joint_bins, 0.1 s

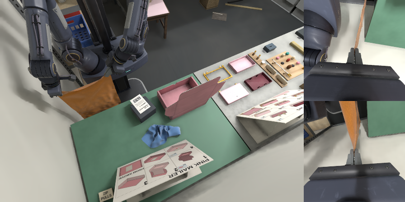R joints -83 23 -102 119 -13 65 -96, 287 -330 1076, -18 -22 -96, 98 -14 -15, 2. L joints -41 19 -10 120 38 45 94, 288 -73 1085, -16 -65 -75, 99 -8 -15, 2. Torso joints 563. Base. Camera 855 -50 1754, -42 17 -89, 42 91 -3

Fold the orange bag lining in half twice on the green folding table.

154 131 152 136 128 105 131 0 136 139 134 133 142 112 107 0 128 128 128 128
